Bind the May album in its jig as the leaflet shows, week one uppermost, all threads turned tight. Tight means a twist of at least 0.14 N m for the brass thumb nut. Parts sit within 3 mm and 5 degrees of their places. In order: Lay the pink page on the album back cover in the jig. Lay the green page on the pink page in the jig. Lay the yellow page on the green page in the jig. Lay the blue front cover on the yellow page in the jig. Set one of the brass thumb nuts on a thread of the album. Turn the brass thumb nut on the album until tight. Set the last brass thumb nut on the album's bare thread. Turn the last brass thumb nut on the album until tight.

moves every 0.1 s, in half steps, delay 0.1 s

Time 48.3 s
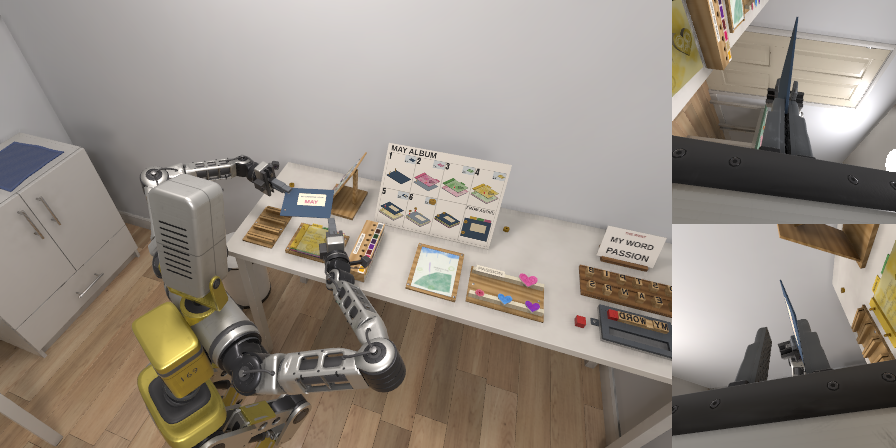C545 R491717466488500599500600500030e518699344 L458718503581503441498400492003e350706503

R495500533 L512498486490498502500
R495500540 L502498494497500500500
R496500539 L500500500
R498500530
R500500516
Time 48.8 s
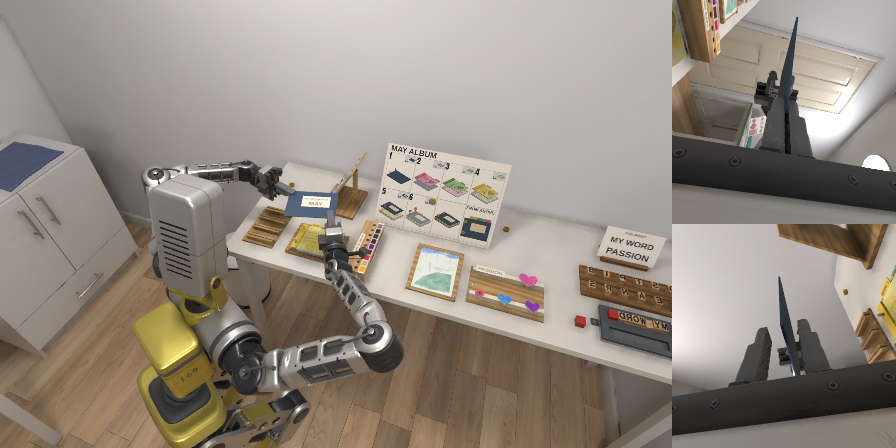C545 R490717475488500599500600500030e518697354 L461717500581500442500400500003e351706504

R499500504
hold
hold
R500500500500500500470
hold
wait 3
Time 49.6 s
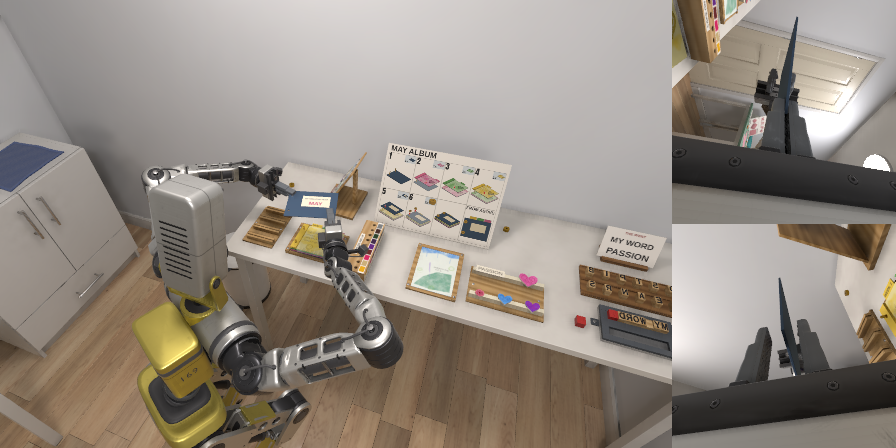C545 R490717476488500599500600500016e518697356 L461717500581500442500400500003e351706504

hold
hold
hold
L500500500500500500520
hold
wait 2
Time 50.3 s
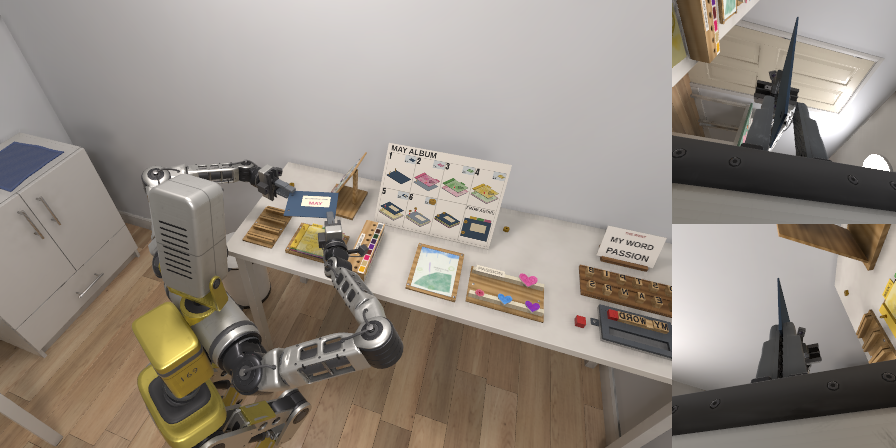C545 R490717476488500599500600500002e518697356 L461717500581500442500400500023e351706504

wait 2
L482502511503502500538
R500500497 L465502523511506502500
R501500490 L457506526537518506500
R503504481500502500500 L459510520565532511500
R502528483498506499500 L461508514578540514500
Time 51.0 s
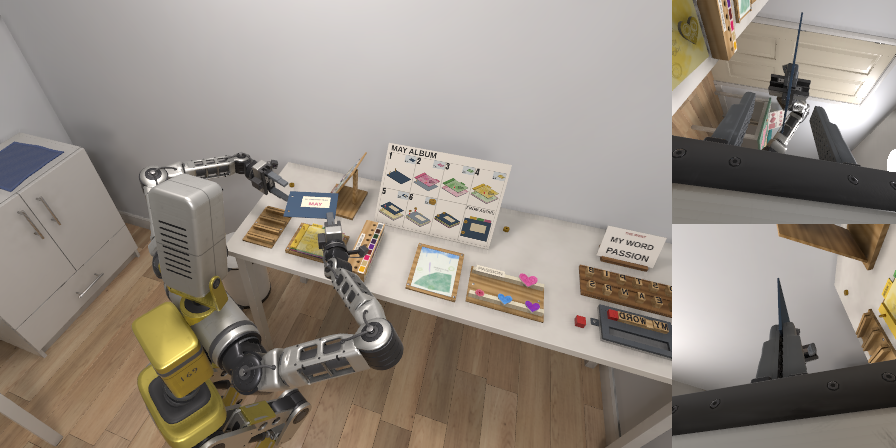C545 R490717475489500599500600500002e518697355 L454718504576514436502402481061e350705503

R498554490498510499500 L464502508580542514500
R495582506498516496500 L472494499580542514500
R496598517497522495500e499512578 L484490489580542514500
R495604522497524495500 L492492482580542514500e529438469
R495600522497524495500 L493498481579542515500
